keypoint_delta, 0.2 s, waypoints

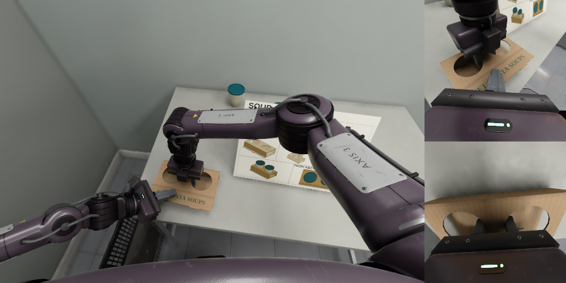R -89 653 297, -3 99 -12, 97 0 -23, 35. L -130 601 236, 68 57 45, 55 0 -84, 0. Base. Camera 1509, 0 80 60, 100 0 0

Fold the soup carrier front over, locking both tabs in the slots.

R500509501505500497495499499 L500493499501503496496503504 B500500500
